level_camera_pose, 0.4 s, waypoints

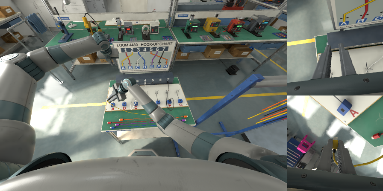R -271 641 407, -70 71 -5, 41 35 -84, 13. L -235 478 651, -3 88 47, 100 0 7, 19. Base. Head 0 54. Camera 1594, 0 82 58, 100 0 0
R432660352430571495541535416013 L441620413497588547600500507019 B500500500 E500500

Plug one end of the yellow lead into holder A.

R433671358430571495511505401000
